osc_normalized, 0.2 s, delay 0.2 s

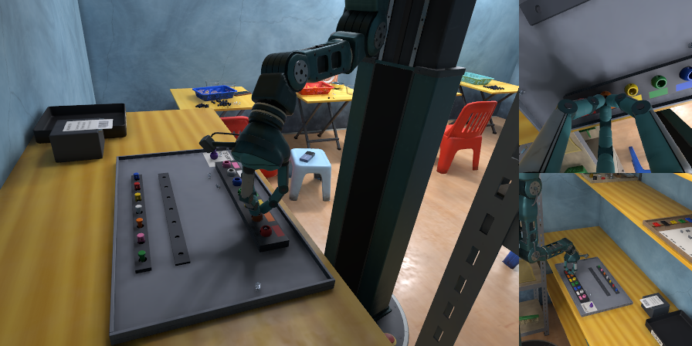R 376 99 53, 0 0 -100, -87 -49 0, 4, tips 0 -10 152, 9 5 153, -9 5 152. Base. Camera 671 536 394, -50 -74 -46, -84 54 5

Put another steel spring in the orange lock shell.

[0.000, 0.000, 0.000, 0.000, 0.000, 0.000, 0.93, 0.000, -0.013, 0.000, 0.013, 0.006, 0.000, -0.013, 0.007, 0.001, 0.000, 0.000, 0.000]
